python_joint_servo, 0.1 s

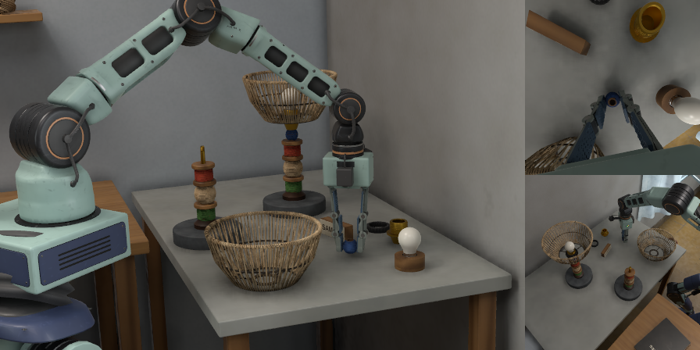R joints 12 56 -29 80 30 52 -70, 535 -301 777, -1 -1 -100, 35 -94 0, 30. Torso joints 297. Base. Camera -962 -1171 1350, 79 57 -24, 58 -81 -4
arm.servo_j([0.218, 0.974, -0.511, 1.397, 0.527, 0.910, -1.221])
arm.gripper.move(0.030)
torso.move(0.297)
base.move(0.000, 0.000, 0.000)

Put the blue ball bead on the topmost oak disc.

arm.servo_j([0.173, 0.890, -0.524, 1.452, 0.494, 0.935, -1.212])
arm.gripper.move(0.020)
